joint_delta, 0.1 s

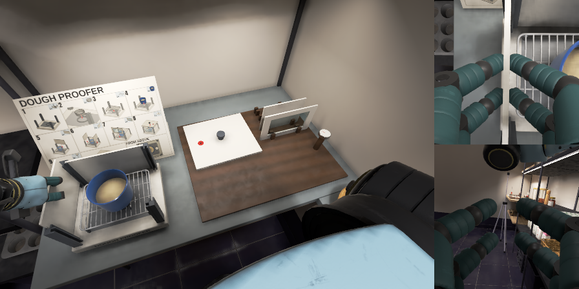R joints -18 21 -68 103 -14 29 88, 148 172 168, 27 92 29, 94 -31 13, 16, tips 18 -16 131, 19 16 131, -19 16 131, -19 -16 131. L joints 35 47 -41 114 -138 82 -59, 531 203 178, 48 -9 -87, -24 -97 -3, 0, tips 19 7 130, 19 -7 131, -19 -7 131, -19 8 131. Torso joints 866. Base. Head -32 52. Camera 116 -38 660, 53 -33 -78, -52 -85 0

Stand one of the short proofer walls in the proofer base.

R500500500500500500500501t500500499i500500500m500501499r500499500 L479499490488480469500500t500485492i500526483m500527482r500474484 B500500500 E501500
